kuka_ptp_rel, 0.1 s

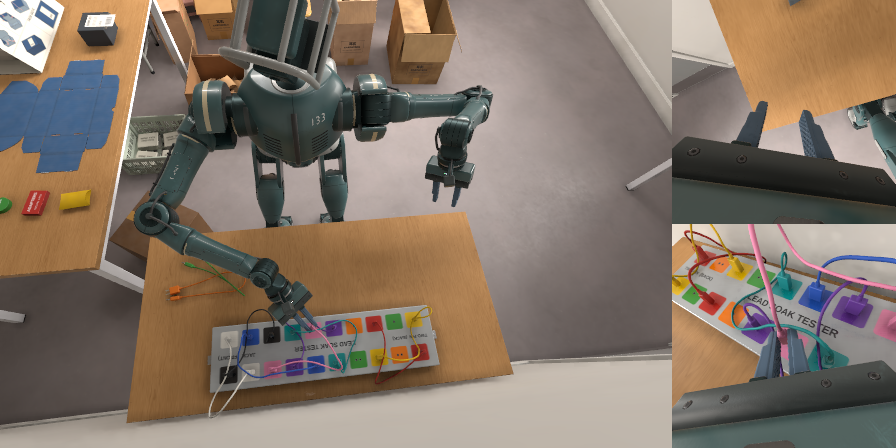R joints 78 29 -94 92 -133 36 42, 595 -2 90, 59 50 -63, 65 -76 0, 11. L joints 133 98 -101 136 -90 105 1, 315 397 256, 34 12 -93, -52 -80 -30, 42. Torso joints 307. Base. Camera 711 19 1045, -40 8 -91, 10 99 4

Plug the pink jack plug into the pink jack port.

R: PTP_REL {A1 -0.13, A2 -0.21, A3 -0.07, A4 -0.37, A5 0.09, A6 -0.14, A7 -0.18}
R: GRIP(0.0)
